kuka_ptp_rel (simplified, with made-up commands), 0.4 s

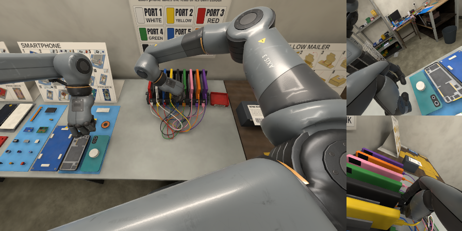R joints 93 38 -106 73 -85 103 -4, 531 -173 90, 12 -15 -98, -57 -82 6, 0, tips 13 40 123, 24 55 125, 6 53 123, -14 43 57. L joints 102 61 -117 93 -56 95 26, 432 216 147, 2 9 -100, 98 -22 0, 8, tips 18 -29 108, 25 -63 109, 6 -44 75, -13 -40 66. Torso joints 635. Base. Head -17 56. Camera 115 -21 578, 53 -17 -83, -30 -95 0

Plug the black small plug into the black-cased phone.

R: PTP_REL {A1 -0.13, A2 -0.36, A3 -0.08, A4 -1.58, A5 -0.25, A6 -0.04, A7 -1.24}
L: GRIP(8.0)
